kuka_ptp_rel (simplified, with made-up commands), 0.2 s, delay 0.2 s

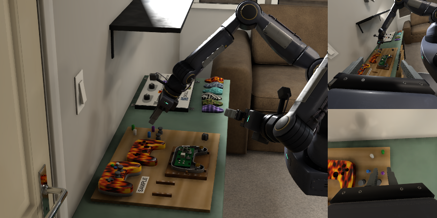R joints 3 54 11 82 112 -26 49, 665 -155 885, 52 4 -86, 7 -100 0, 26. L joints 74 7 16 107 47 97 21, 323 346 1132, 44 -86 -26, -86 -31 -40, 110. Torso joints 539. Base. Camera 358 1631 1700, 13 -91 -39, -99 -15 1

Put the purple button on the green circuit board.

R: PTP_REL {A1 -0.23, A2 1.31, A3 -1.12, A4 -0.26, A5 -1.20, A6 1.30, A7 1.42}
